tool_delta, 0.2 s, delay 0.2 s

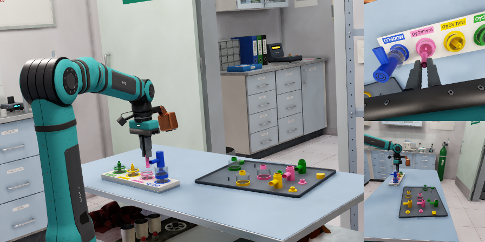R -160 418 1772, 1 100 -1, -71 1 71, 12. Camera 530, -1 17 98, 100 8 0

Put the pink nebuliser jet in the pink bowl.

R505504501500500500496
